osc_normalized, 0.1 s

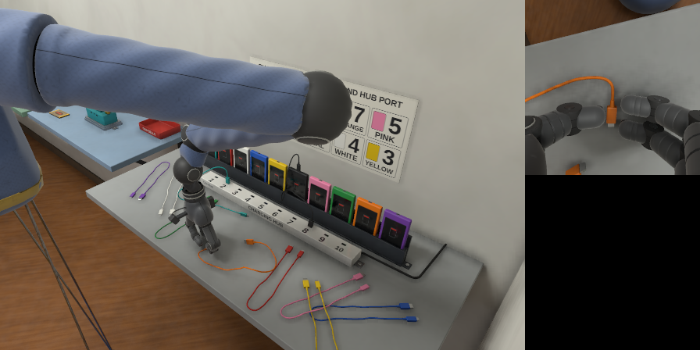R 504 -227 866, 8 -9 -99, 17 98 -8, 14, tips 0 -19 158, 15 18 160, -15 18 160. Base. Camera 39 -950 1661, 58 61 -54, 73 -69 1

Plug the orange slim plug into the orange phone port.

[-0.001, 0.000, -0.012, 0.005, 0.014, 0.001, 0.81, 0.000, 0.000, 0.000, 0.000, 0.000, 0.000, 0.000, 0.000, 0.000, 0.000, 0.000, 0.000]
